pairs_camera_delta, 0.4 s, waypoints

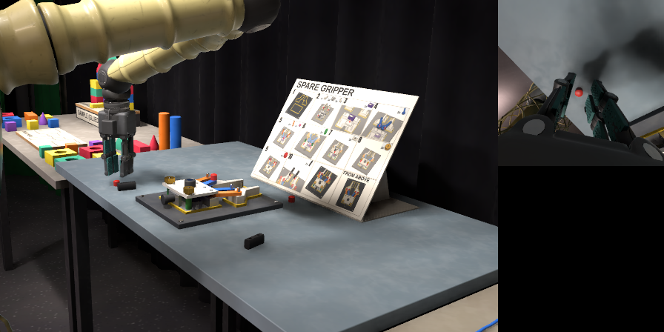R -334 4 1420, -2 97 25, 95 10 -29, 30. Base. Camera 408, 2 -97 -25

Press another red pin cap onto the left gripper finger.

position x=-1 y=+23 z=+6 rotation rx=-0.2 ry=+0.2 rz=-0.2 | base forward=+0 left=+0 turn_left=-0.1
